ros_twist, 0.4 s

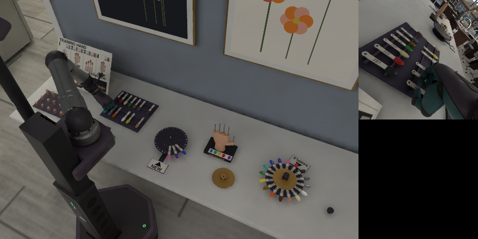R 417 277 13, 0 0 -100, 7 -100 0, 0, tips 18 35 106, 19 56 107, 6 43 71, -10 40 63, -21 39 56. Base. Camera -384 -880 1501, 50 39 -78, 57 -82 -4

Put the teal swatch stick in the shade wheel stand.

twist: {linear: {x: -0.002, y: -0.001, z: 0.043}, angular: {x: 0.00, y: 0.00, z: 0.00}}
gripper: {position: 0.000}
thumb: {thumb_x: 0.000, thumb_y: 0.000, thumb_z: 0.000}
index: {index_x: 0.000, index_y: 0.000, index_z: 0.000}
middle: {middle_x: 0.000, middle_y: 0.000, middle_z: -0.007}
ring: {ring_x: 0.000, ring_y: -0.001, ring_z: -0.007}
little: {little_x: -0.001, little_y: 0.000, little_z: -0.004}
cmd_vel: {linear: {x: 0.000, y: 0.000}, angular: {z: 0.000}}
